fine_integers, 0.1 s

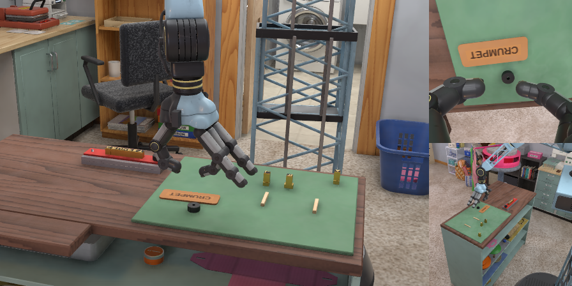R 760 -281 881, 0 4 -100, 28 96 4, 41, tips 0 -33 157, 30 125 157, 0 31 160, -30 123 159. Camera 1850 -148 1359, -93 -7 -35, -9 100 3
75956,-28067,88142,-4439,-31035,-576,4055,0,-3273,15743,3034,12473,15699,0,3112,16009,-3035,12278,15878

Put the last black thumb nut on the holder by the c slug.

78334,-26727,86021,-3091,-31305,-579,4044,0,-3250,15704,3034,12465,15707,0,3128,15943,-3034,12471,15695
